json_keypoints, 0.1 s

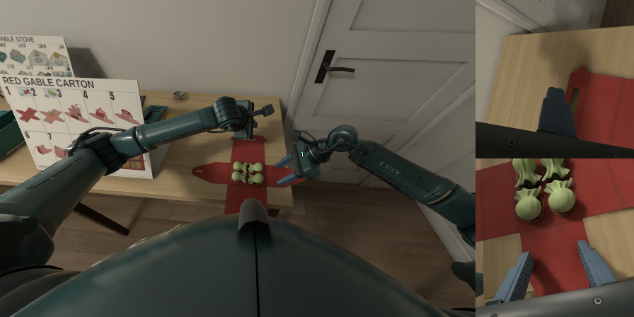R 418 -113 17, -1 58 -81, 100 1 0, 59. L 565 -16 100, 66 -36 -66, -71 -2 -70, 0. Base. Head 5 50. Camera 106 6 460, 64 5 -77, 8 -100 0
{"right": {"points": [419.0, -182.9, 114.8, 378.8, -113.9, 17.0, 457.7, -112.8, 17.2]}, "left": {"points": [485.1, 27.0, 178.9, 557.7, -15.9, 92.9, 571.9, -15.5, 107.0]}, "base": [0.0, 0.0, 0.000], "head": [0.079, 0.879]}

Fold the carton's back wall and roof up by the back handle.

{"right": {"points": [418.8, -182.8, 113.2, 378.7, -113.8, 15.3, 457.6, -112.6, 15.5]}, "left": {"points": [490.0, 27.5, 179.6, 559.8, -15.3, 91.3, 574.5, -14.9, 104.9]}, "head": [0.077, 0.878]}
